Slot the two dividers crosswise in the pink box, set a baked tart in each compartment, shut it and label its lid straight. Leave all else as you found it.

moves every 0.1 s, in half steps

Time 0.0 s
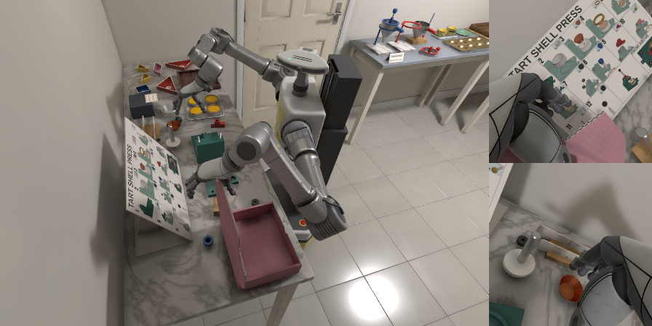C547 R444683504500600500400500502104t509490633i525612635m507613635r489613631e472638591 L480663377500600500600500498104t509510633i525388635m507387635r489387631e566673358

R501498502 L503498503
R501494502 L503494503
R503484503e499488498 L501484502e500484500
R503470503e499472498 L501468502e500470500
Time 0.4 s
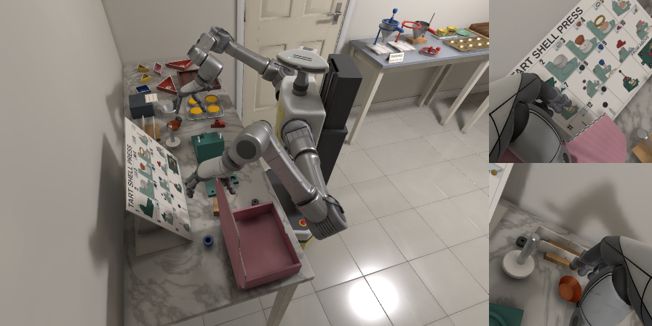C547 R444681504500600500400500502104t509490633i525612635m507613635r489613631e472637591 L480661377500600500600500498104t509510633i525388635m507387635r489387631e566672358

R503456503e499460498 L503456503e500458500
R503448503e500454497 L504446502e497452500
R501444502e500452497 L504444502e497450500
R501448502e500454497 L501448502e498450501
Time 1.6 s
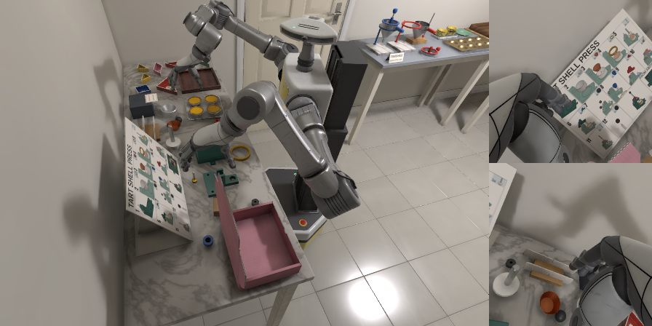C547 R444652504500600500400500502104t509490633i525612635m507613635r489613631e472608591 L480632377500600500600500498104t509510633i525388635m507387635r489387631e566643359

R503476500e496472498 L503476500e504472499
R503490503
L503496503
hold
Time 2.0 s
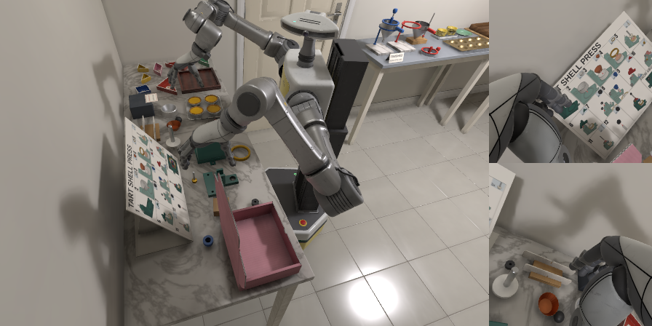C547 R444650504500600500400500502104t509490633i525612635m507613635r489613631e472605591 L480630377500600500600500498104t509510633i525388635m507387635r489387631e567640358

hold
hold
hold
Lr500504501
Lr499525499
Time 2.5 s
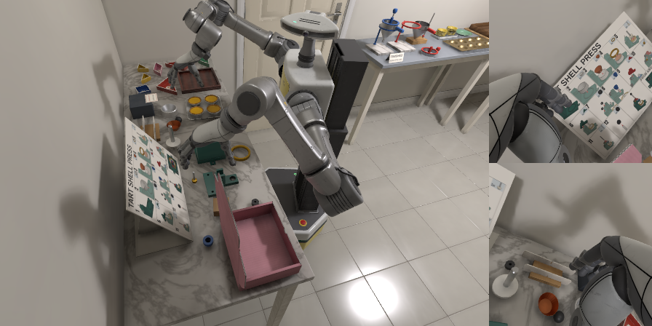C547 R444650504500600500400500502104t509490633i525612635m507613635r489613631e472605591 L480630377500600500600500498104t509510633i525388635m507387635r489389632e567640358

Li501500500r499561478
Lr500564450
Lr502541444
Lr502511461
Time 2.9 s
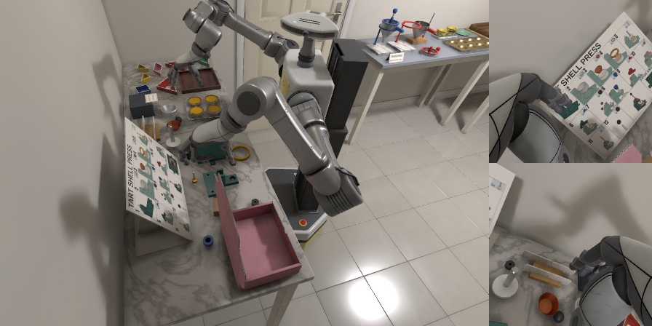C547 R444650504500600500400500502104t509490633i525612635m507613635r489613631e472605591 L480630377500600500600500498104t509510633i526388635m507387635r489457580e566640358

Lr501501488
Lr500500495
Lr500500498
Rr500496501
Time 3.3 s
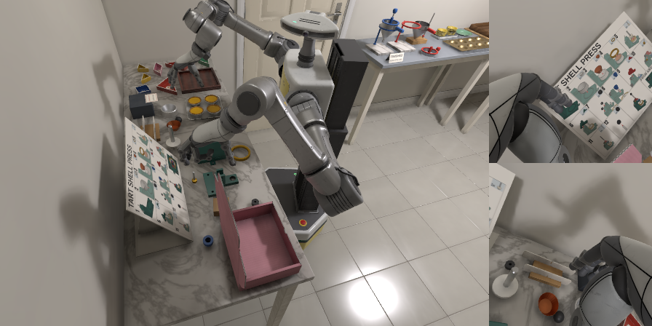C547 R444650504500600500400500502104t509490633i525612635m507613635r489613631e472605591 L480630377500600500600500498104t509510633i526388635m507387635r489457572e566640358

Rr499475498
Ri501500500r499439478
Rr500436450
Rr502459445
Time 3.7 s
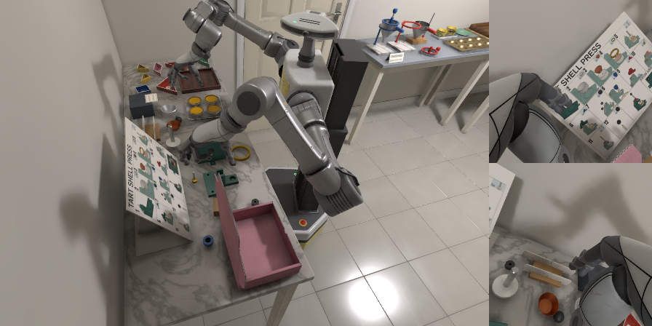C547 R444650504500600500400500502104t509490633i526612635m507613635r488546598e472605591 L480630377500600500600500498104t509510633i526388635m507387635r489457571e566640358

Rr502489461
Rr501499488
Rr500501495
Rr500500498 B499499501
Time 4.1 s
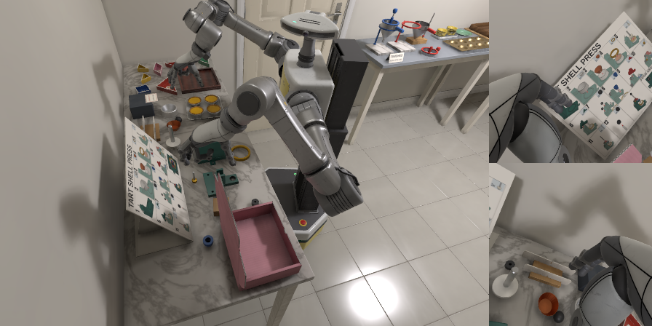C547 R444650504500600500400500502104t509490633i526612635m507613635r489543573e472605591 L480630377500600500600500498104t509510633i526388635m507387635r489457571e566640358

B496492507
B490481516
B484468527
B479458535
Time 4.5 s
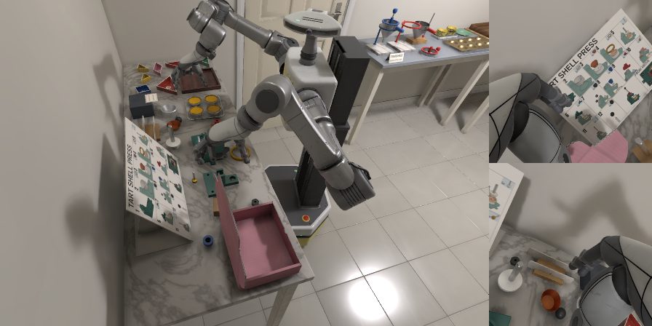C547 R450650505500600500400500496104t509490633i526612635m507613635r489543571e473605594 L493630380500600500600500504104t509510633i526388635m507387635r489457571e577640365

B475450542
B472445546
B472443548
B473445547
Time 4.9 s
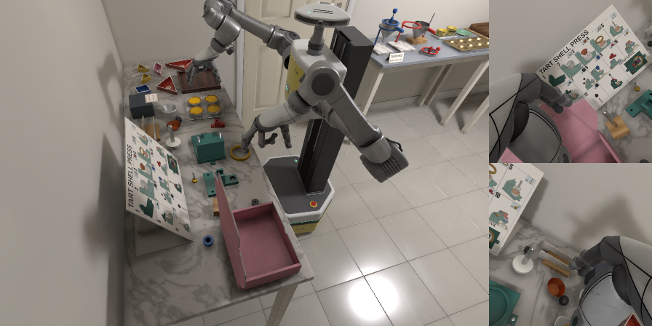C547 R464650512500600500402500483104t509490633i526612635m507613635r489543571e474605601 L524629394500600500598500517104t509510633i526388635m507387635r489457571e608640389

B475448544
B477454539
B482464531
B488476521
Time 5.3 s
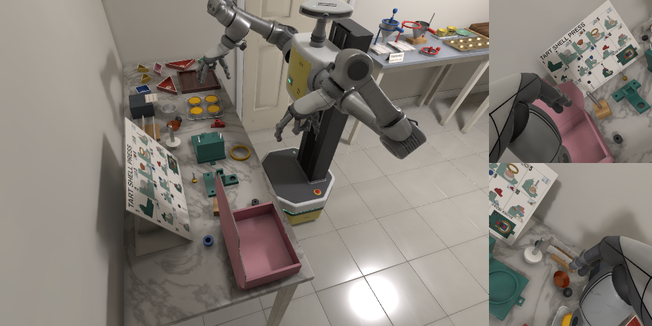C547 R474649518500600500404500472104t509490633i526612635m507613635r489543571e474605608 L546629407500600500596500528104t509510633i526388635m507387635r489457571e631640412

B494488510
hold
hold
hold
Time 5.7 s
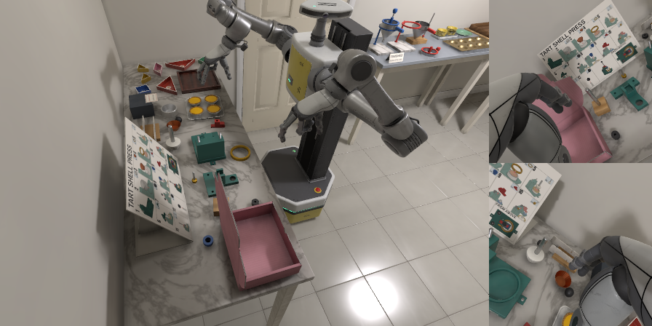C547 R474650517500600501404500471104t509490633i526612635m507613635r489543571e474605609 L547630407500600500596500529104t509510633i526388635m507387635r489457571e635640416

hold
hold
hold
hold
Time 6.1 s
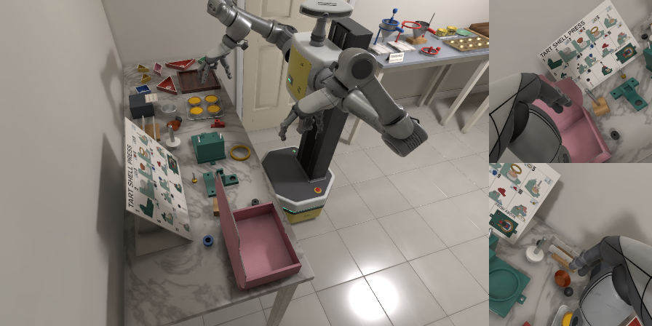C547 R474650518500600500404500471104t509490633i526612635m507613635r489543571e474605609 L547630408500600500596500529104t509510633i526388635m507387635r489457571e635640416

hold
hold
R503498503
R503500503497500497500t501504501i500497501m500498500 L498502504500500503500t501496501i500503501m500502500
R507506496492502491500t501508501i500494501m500494500 L486514509501502510500t501492501i500507501m500506500
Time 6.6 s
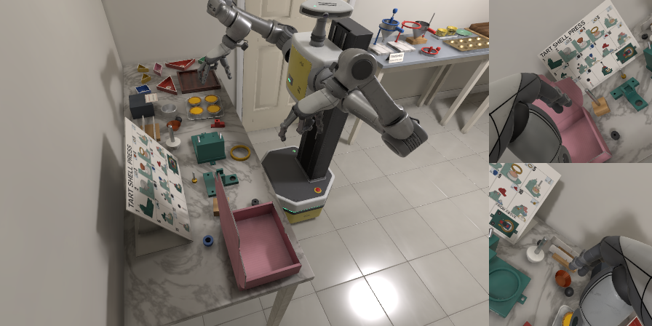C547 R474650518501600500404501471104t509491633i526612635m507612635r489543571e474605609 L547630408499600500596501529104t509509633i526388635m507388635r489457571e635640416

R511514488486504480500t502510500i500491500m500491500 L472532513501506517500t502490500i500510500m500509500
R516522482480506470500t502511500i500490500m500489500 L454550517503508526500t502489500i500510500m500511500
R520526478474510459500t502510500i500491499m500489500 L438560523504508530500t502490500i500509499m500511500
R525526471466514450500t502510500i500491500m500489500 L426564530504508533500t502490500i500509500m500511500
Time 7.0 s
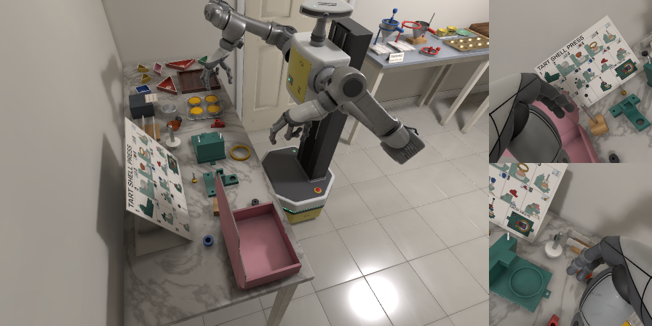C547 R478654513521597486405517475080t511504634i526600636m506600635r489543571e471614611 L537640411483599503596515524080t511496634i526401636m506400635r489457571e637650417

R527520467462520443500t502510500i500490500m500489500 L419562537504508533500t502490500i500510500m500511500
R523512465460524434500t502510500i500489500m500489500 L414556541503508531500t502490500i500511500m500511500
R519502463459526430500t502510500i500489500m500489500 L409548545502508527500t502490500i500511500m500511500
R512490464460530427500t502510500i500489500m500489500 L405542548501506523500t502490500i500511500m500511500
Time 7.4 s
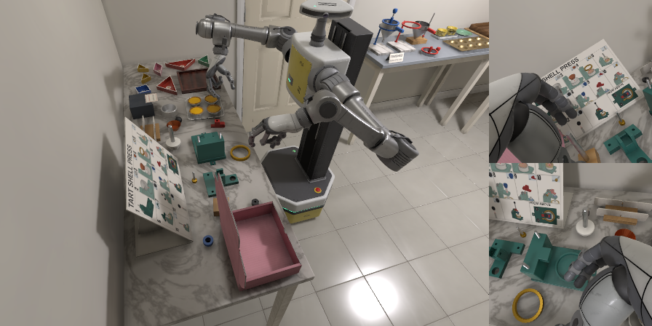C547 R484656504555571455417552480054t513516634i526586636m506587635r489543571e466633614 L518652419464593506592534519054t513484634i526414635m506413635r489457571e636658416

R503478469462532427500t501509500i500489500m500489500 L403534550501504520500t501491500i500511500m500511500e462474485
R494468474462534427500t501509500i500489500m500489500 L400526552502502514500t501491500i500511500m500511500
R485464479467532429500t501509500i500489500m500489500 L405520551501502510500t501491500i500511500m500511500
R477464485472528435500t501509500i500494500m500495500 L415516548499500508500t501491500i500506500m500505500
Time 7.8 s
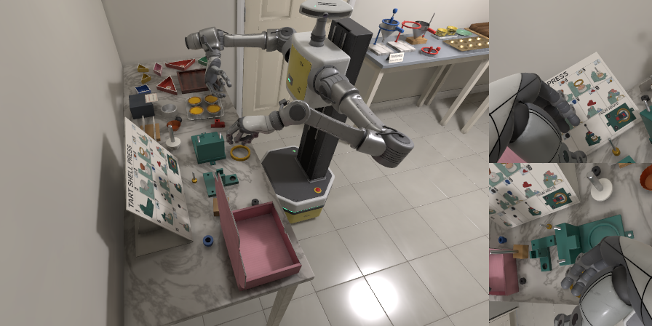C547 R484648496566523428448583479030t515527634i526573636m506573635r489543571e465651617 L496658429456589508589542517029t515473634i526427636m506427635r489457571e626648413

R473466489475526442500t500502500i500495500m500495500 L425512542t500498500i500505500m500505500e427462485
R468464493478526446500t500503500 L430506538t500497500e412516482
R462462495478526443500t500500499m500499500e504534502 L426504539501498502500t500500499m500501500e390570480
R455462496477526438500t501509498i499495498m500496498r500500498e510560499 L418506545t501491498i499505498m500504498r500500498e373586492
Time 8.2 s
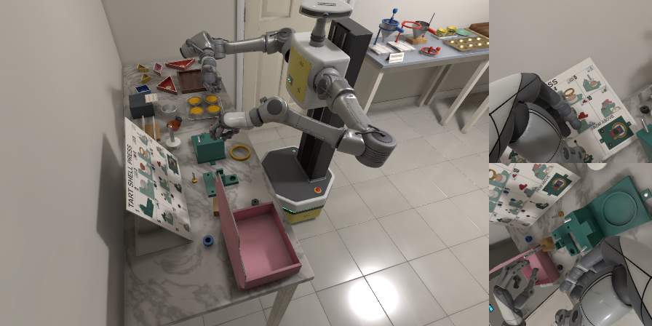C547 R476639493552485416481594471021t515531634i526568636m506568635r489543571e467662619 L480661437454589508588544518020t515469634i526432636m506432635r489457571e608649409

R442458502475526432500t500501501i500499500m500499500r500501500 L409504553500498497500t500499500i500500499m500501500r500499500e357574500
R431456508472528427500t500501500i500499499m500499499 L403504558500498494500i500501500m500501500
R423454515473528424500t500505498i500497499m500496499r500500499 L398504562499498493500t500495499i500502500m500503499r500500499
R419458518473526421500t500499500i500501500m500501500r500500501 L400506561501496492500t501487496i499507498m500507497r500500497
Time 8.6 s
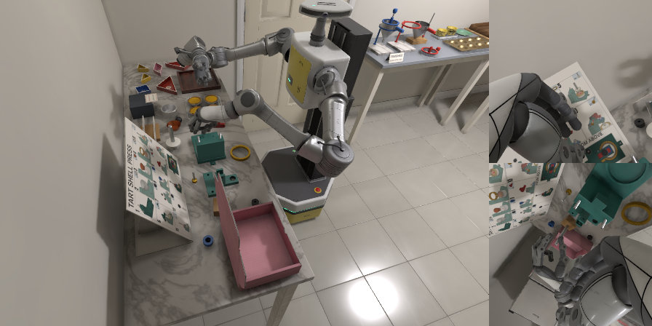C547 R460629494518451415522586454015t516535633i525565634m506566634r489544571e470675619 L460663448458590508590540519016t516466634i525434635m506434635r489456571e578661411

R414460522472524419500t500499501i500502501 L398506559501496489500t500502500i500498500m500499500r500501500
R412462526472522419500r500500501 L400510558501496489500t499505502r500500502
R411466530470520421500t500499501 L400512558503496487500
R409468535470518421500 L400516558504496486500
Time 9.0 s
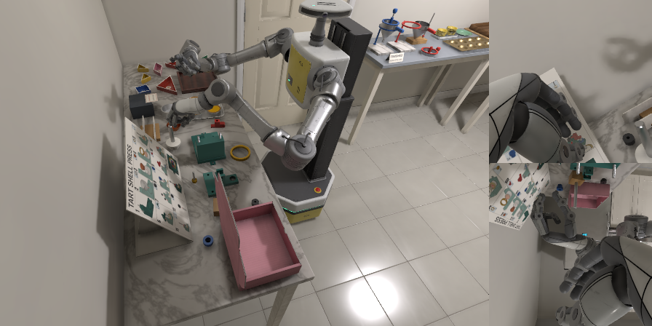C547 R439621499471438427555552434017t516534634i525567635m506568635r489544572e473683617 L439666461467594509593531522016t516466634i525433635m506433635r489457571e550663422

R407472536467516420500 L400522555504496486500
R409476537467514420500 L402526554506496485500
R413482539466512422500 L402532551508496485500
R414482541464512423500 L403538550508496485500
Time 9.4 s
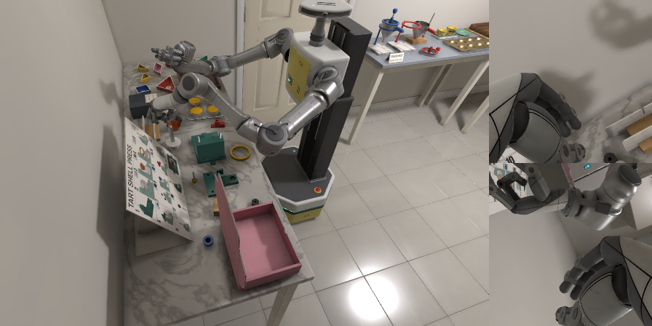C547 R417617508431453445563499422018t516534634i525567635m506568635r489544571e473685616 L418672473478597513595518525017t516466634i525432635m506433635r489456572e528662438

R418488540461512423500 L406548547510498487500
R421492540460512424500 L409552545511498488500
R423500541460512424500 L417558541511498488500
R423508541463514424500 L426556533511500491500
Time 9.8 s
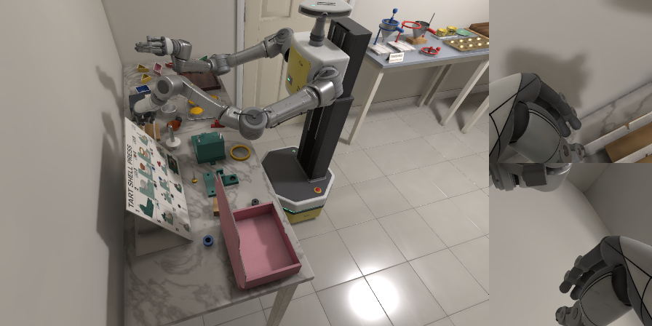C547 R398618517409486461541446426018t516534634i525567635m506568635r489544571e472682617 L399683483489597520596505526017t516466634i525432635m506433635r489456572e512659458

R425522542464518423500 L442548525509500492500
R431536542467520423500 L462536514507498496500
R440552540471524422500 L483520504
R450570537479526421500
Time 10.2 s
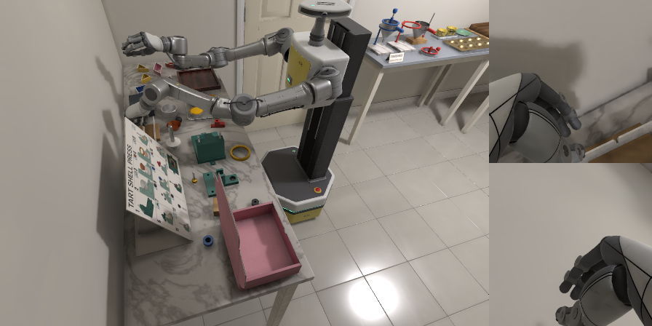C547 R382628527409530472492420441018t516534634i525567635m506568635r489544571e469674621 L389690488494597525597500526017t516466634i525432635m506433635r489456572e505657473

R469588534486526421500
R483600535493528417500 L504500499500500500500
R505608535502528418500
R528612534507526418500e493474488
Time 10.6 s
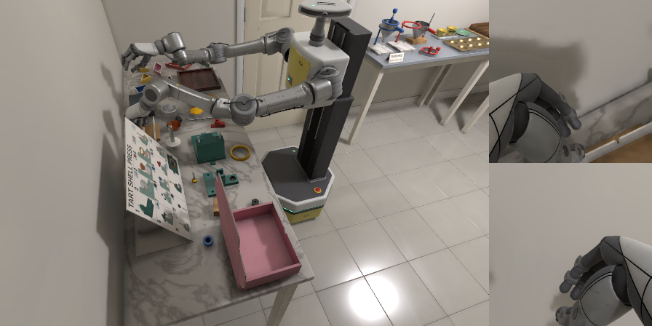C547 R378651535437575483437437454018t516534634i525567635m506568635r489544571e468669621 L389691487494597525597500526017t516466634i525432635m506433635r489456572e505657473

R548602533514524423500
R556586536517522431500
R554570543518522443500
R545554551517524455500 L504498499
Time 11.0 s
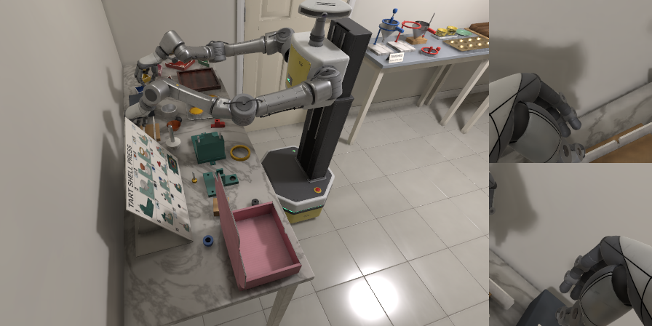C547 R390672543479598499409480463018t516534634i525567635m506568635r489544571e467666621 L389691487493597525597500526017t516466634i525432635m506433635r489456572e505657473

R533536548514522467500
R522522536510516478500
R512510521508508488500
hold
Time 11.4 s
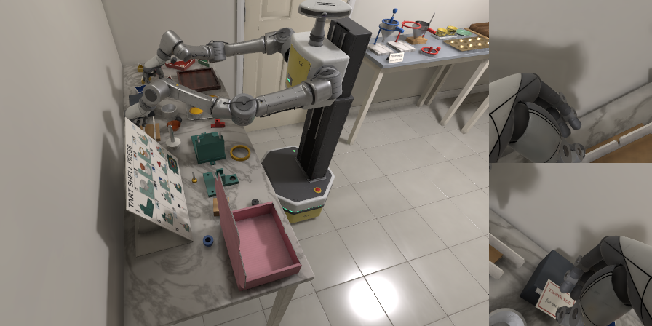C547 R395679552497600508403499474018t516534634i525567635m506568635r489544571e467666621 L389691487493597525597500526017t516466634i525432635m506433635r489456572e505657473

hold
R503498497500500500500
hold
hold
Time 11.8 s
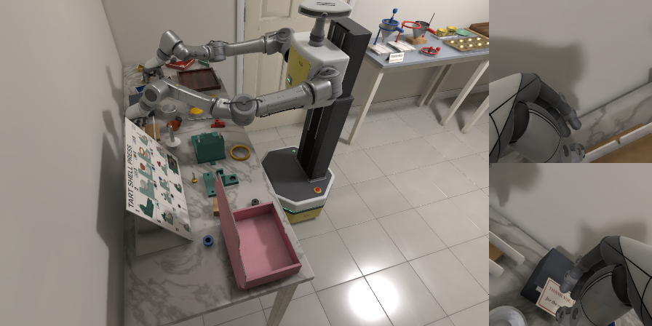C547 R395679552498600508403500474018t516534634i525567635m506568635r489544571e467666620 L389691487493597525597500526017t516466634i525432635m506433635r489456572e505657473

R503496500 L507498502
L510496502
hold
R503496500
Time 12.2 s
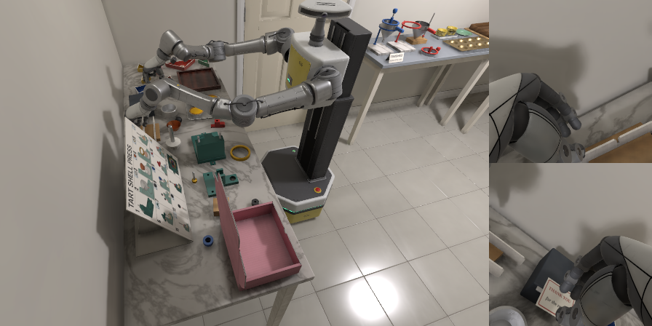C547 R395679552498600508403500474018t516534634i525567635m506568635r489544571e467666620 L389691487493597525597500526017t516466634i525432635m506433635r489456572e505657472

hold
hold
L504514499
L506534498
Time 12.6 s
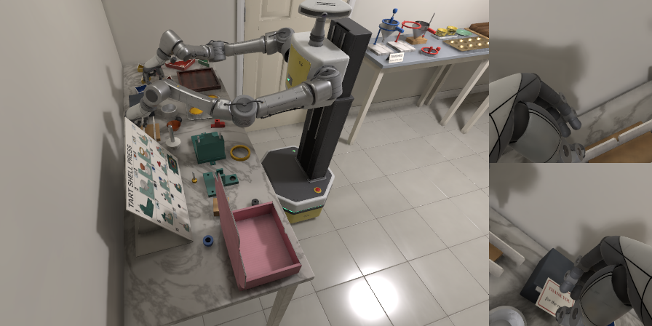C547 R396678552498600508403500474018t516534634i525567635m506568635r489544571e467666621 L390693487493597525597500526017t516466634i525432635m506433635r489456572e506658472

L506550498e502522506
L504552499e501522510
L504546499e499518511
L503538500e500516516
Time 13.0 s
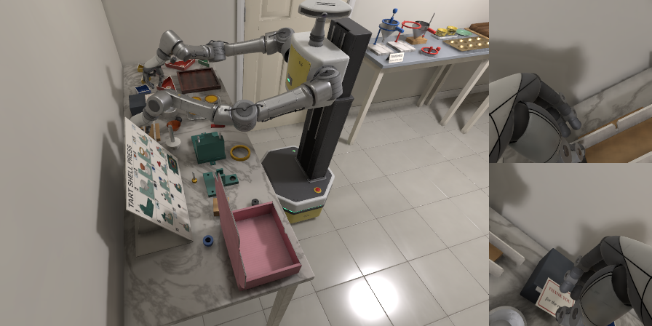C547 R395678552498600508403500474018t516534634i525567635m506568635r489544571e467666621 L390703487494597525597500526017t516466634i525432635m506433635r489456572e506663472

L503530500
L506528500
L506516500
hold
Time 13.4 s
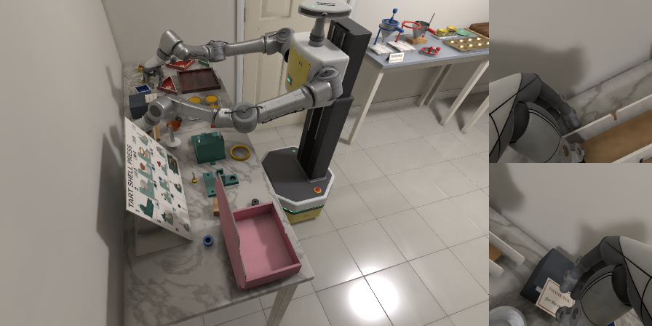C547 R395678552498600508403500474018t516534634i525567635m506568635r489544571e467666621 L390709487493597525597500526017t516466634i525432635m506433635r489456572e507666472

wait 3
Lt500498500
Lt501495500i500504500m500504500
Lt501495500
Lt501495500
Lt501496500i500504500m500504500
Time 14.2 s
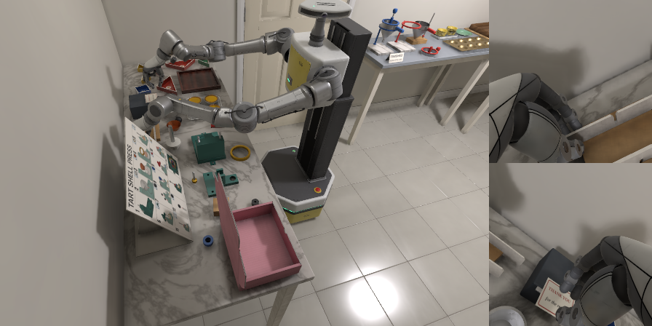C547 R395678552498600508403500474018t516534634i525567635m506568635r489544571e467666621 L389708487493597525597500526009t517461634i526436635m506436635r489456572e507666472

Lt501496500i500504500m500504500
Lt501496500
Lt501496500i500504500m500504500
Lt500498500i500504500m500504500
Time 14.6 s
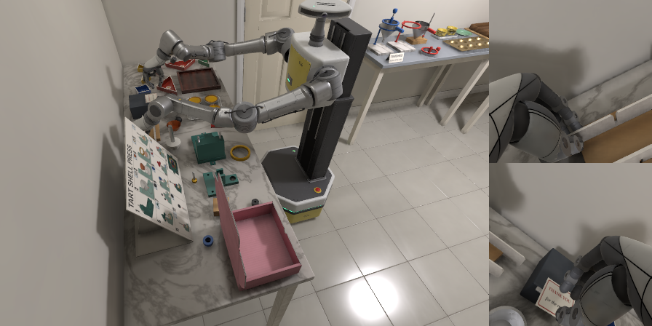C547 R395678552498600508403500474018t516534634i525567635m506568635r489544571e467666620 L389708487493597525597500526001t517457635i526440635m506440635r489456572e507666472

Lt500501500i500503500m500499500
Lt501495498i499501499m500501499r500500499
Lt501490496i499502498m500502498r500500497
Lt502486495i499503498m500505498
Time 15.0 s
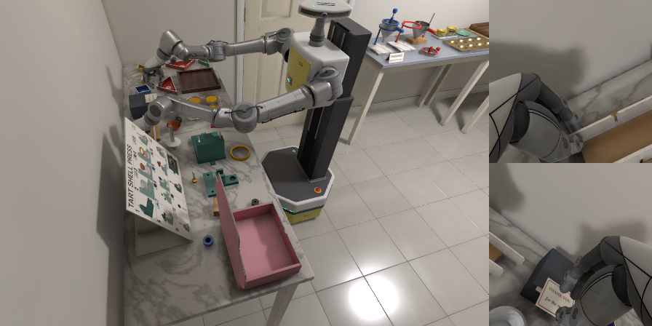C547 R395678552498600508403500474018t516534634i525567635m506568635r489544571e467666620 L389708487493597525597500526000t517457634i525441635m506440635r489456571e507666472

Lt501489496i499504498r500500497
Lt501490497i499505499r500500497
Lt501490497r500500497
Lt501490497r500500497
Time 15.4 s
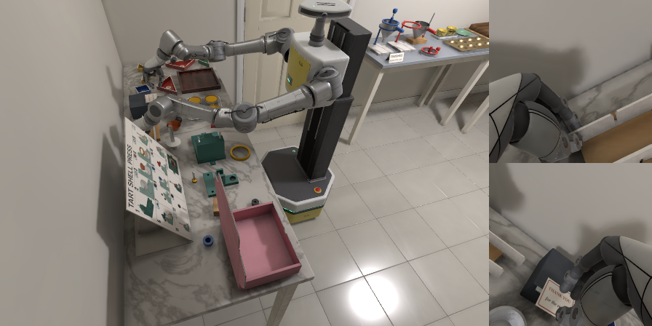C547 R395678552498600508403500474018t516534634i525567635m506568635r489544571e467666620 L389708487493597525597500526000t518455634i525440635m507441635r489456567e507666472

L506494500t501490497i499505498r500500497
L506476500t501490497r500499497
L506454500t501490497r500499497
L514430498500502500500t501490496r500499497
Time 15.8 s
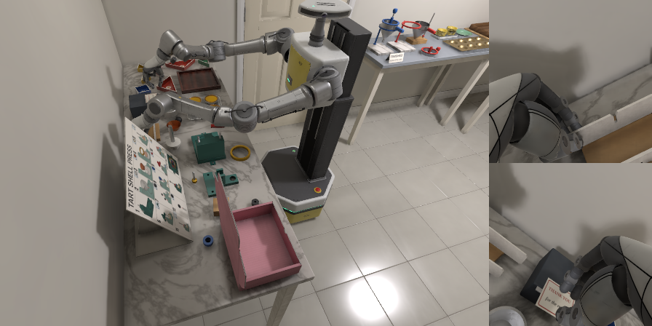C547 R395679552498600508403500474018t516534634i525567635m506568635r489544571e467666621 L390704487493597525597500526000t518455634i526440635m507441635r489455563e507664471

L527418495500506500500t501490496r500499498
L548416486500512500500t500490496
L567420480500518500500t500491497r500498499
R504498499 L580426474500520500500t500491497
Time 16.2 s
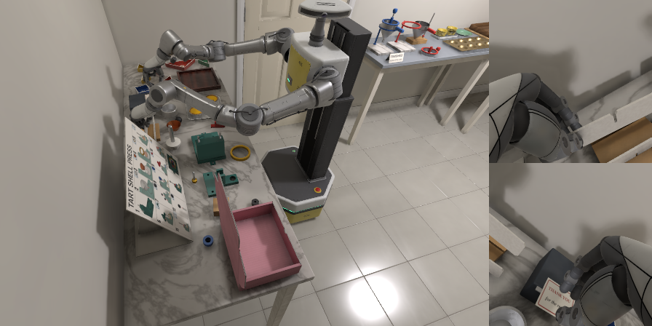C547 R395678552498600508403500474018t516534634i525567635m506568635r489544571e467666621 L398687484495597525598501518000t518455634i526440635m507441635r489454561e512660459

R505498496 L583428475502522499500t500490497e545480426
R502506480 L586430475502524499500t500490496
R502514459 L588434474502524499500t500490496
R503524435 L591442471500522497500t500490496
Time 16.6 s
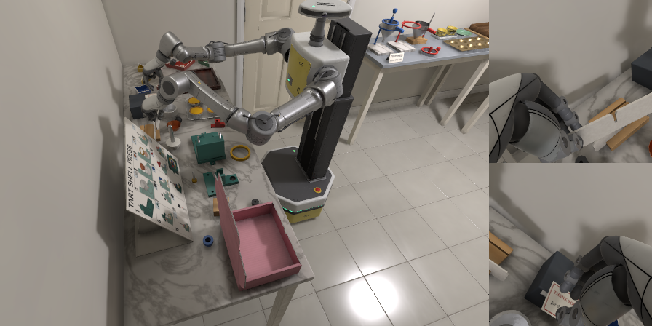C547 R396680547498600508403500474018t516534634i525567635m506568635r489544571e467666617 L416673479498597525600502503000t518456634i525440635m507441635r489453560e522657443

R503530417 L595444470502522496500t500490497
R503534404 L596450472502524496500t500491497
R505536400e512492412 L599454472502524499500t500490497
R503534404 L603462471502522499500t500490496
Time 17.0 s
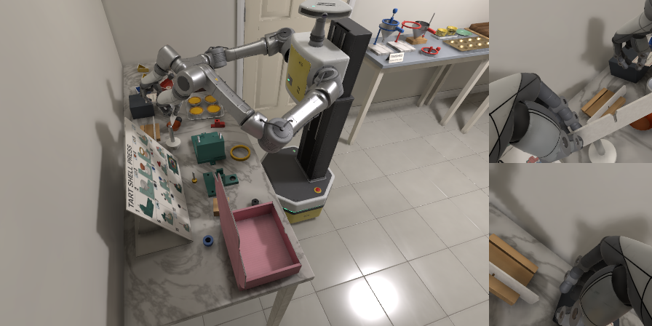C547 R396688528499600509403501474018t516534634i525567635m506568635r489544571e469665600 L436663473502597525599501487000t518456634i525440635m507441635r489453560e535654430

R502530415 L603470471500522497500t500490496
R503524435 L597476473500522497500t500491496
R502516456 L589480475500520497500t500491497m500505497
R502506480 L568484482500516497500t500491497
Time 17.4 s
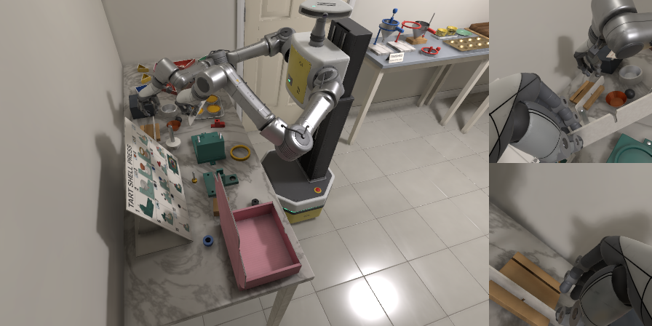C547 R396693513498600509403501474018t516534634i525567635m506568635r489544571e472664586 L456657466506597524596501473000t518456634i525441635m507441635r489453560e549653421

R502502496 L549490490500512497500t500490497
L526494497t500490497m499504498
L510496499502502499500t500490497
Lt500490497
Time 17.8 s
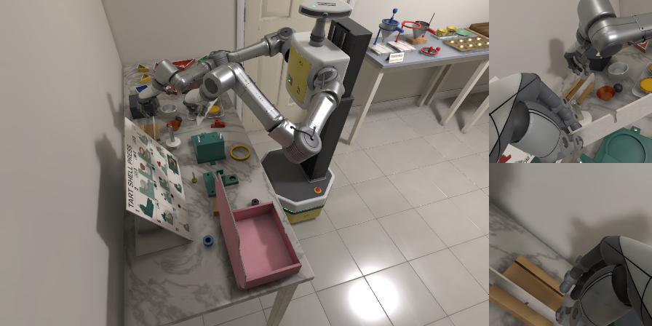C547 R396694512498600509403500474018t516534634i525567635m506568635r489544571e473664585 L463656464508597524595500468000t518456634i525440635m507441634r489453560e554652418

Lt500490497
Lt500490496
Lt500490496
R501498504 L498498504t500491496
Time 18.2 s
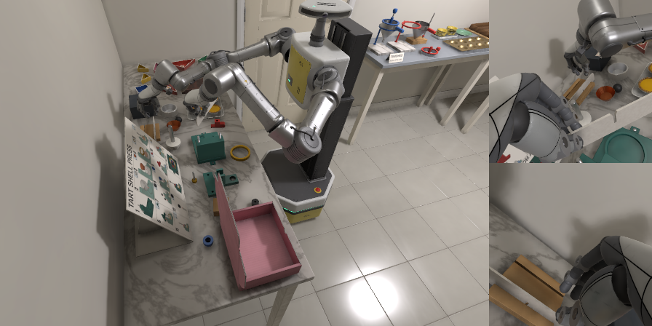C547 R396694512498600508403500474018t516534634i525567635m506568635r489544571e473664585 L463656464508597524595500468000t518456634i525440635m506441634r489453560e554652418

R502498506 Lt500491497
L500498506t500491497
Lt500491497
Lt500490497
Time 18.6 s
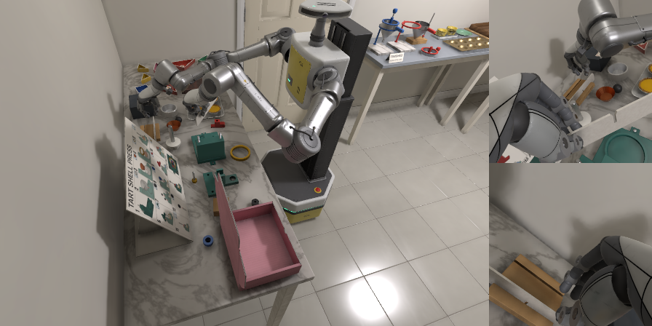C547 R396694512498600508403500474018t516534634i525567635m506568635r489544571e472664586 L462656465508597524595500468000t518456634i525440635m506441634r489453560e554652419

Lt500490497
R501506502 Lt500490497
R501520502 Lt500491497
R500534503 Lt500491497
R501540502 Lt500491497
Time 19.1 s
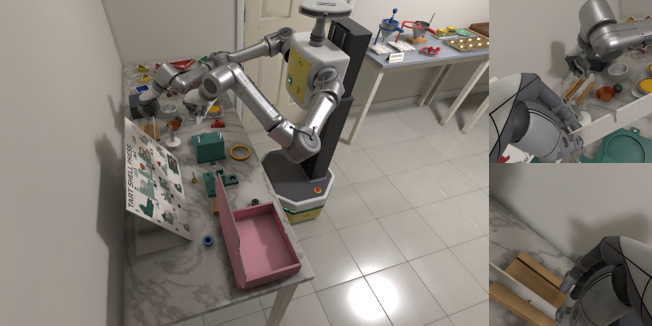C547 R395698512498600509403500474018t516534634i525567635m506568635r489544571e473666585 L462656465508597524595500468000t518456634i525440635m506441634r489453560e554652419

R503538503 Lt499491497
R503536503 Lt499491497
R503530503 Lt499491497
R503526503 Lt499491497
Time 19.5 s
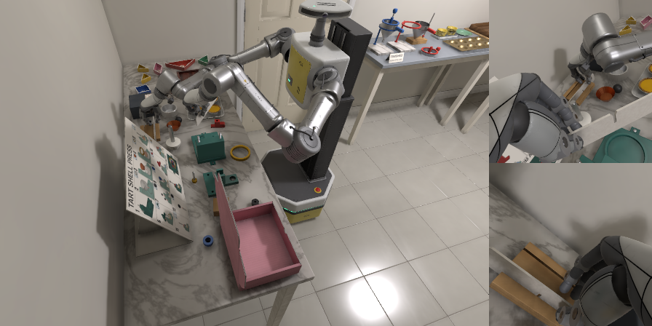C547 R395706512498600509403500474018t516534634i525567635m506568635r489544571e474670586 L462656465508597524595500468000t517456634i525440635m506441634r489453560e554652419

R503518503 Lt499491497m500504499
R503508503 Lt499491497
Lt499491497
Lt499491497m500504498
